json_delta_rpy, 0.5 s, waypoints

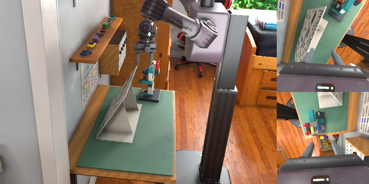R 367 -230 341, 0 0 -100, 100 -6 0, 60. L 354 78 339, 0 0 -100, -94 -34 0, 60. Base. Camera 245 1660 954, 8 -89 -45, -99 -11 4

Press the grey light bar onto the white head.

{"done": true}
